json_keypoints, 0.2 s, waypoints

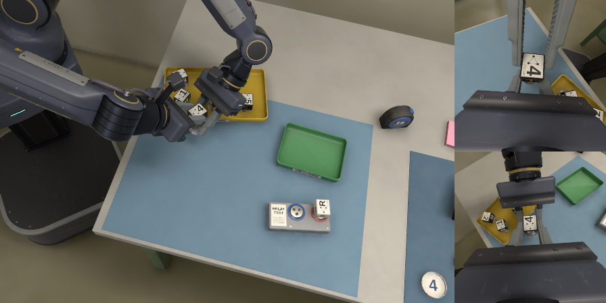R 406 414 141, -17 68 -71, 97 24 0, 29. L 403 425 80, 18 -68 -71, -97 -26 0, 32. Camera 808 243 865, -36 24 -90, 46 89 6
{"right": {"points": [425.7, 332.3, 226.0, 381.6, 408.6, 140.9, 429.6, 420.3, 140.9]}, "left": {"points": [380.8, 506.8, 165.0, 377.9, 418.3, 80.0, 427.6, 431.6, 80.0]}}

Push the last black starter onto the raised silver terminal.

{"right": {"points": [425.3, 334.0, 225.3, 395.6, 414.0, 140.3, 415.0, 418.7, 140.3]}, "left": {"points": [380.6, 506.9, 165.0, 392.7, 422.4, 80.0, 412.5, 427.7, 80.0]}}
